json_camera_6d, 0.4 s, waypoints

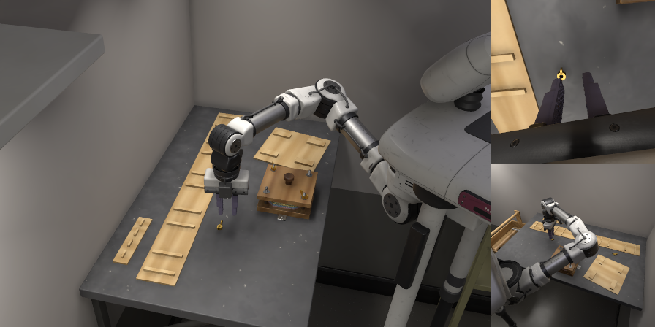R -48 123 1379, 0 80 60, 100 5 -7, 25. Base. Camera 987, 1 -80 -60
{"arm": {"position": [-0.048, 0.123, 1.379], "rotation": [0.085, -0.597, 0.797, 0.996, 0.050, -0.070], "gripper": 0.025}, "base": [0.000, 0.000, 0.000]}

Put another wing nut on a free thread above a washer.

{"arm": {"position": [-0.070, 0.130, 1.378], "rotation": [0.112, -0.595, 0.796, 0.994, 0.074, -0.084], "gripper": 0.025}, "base": [0.000, 0.000, 0.000]}
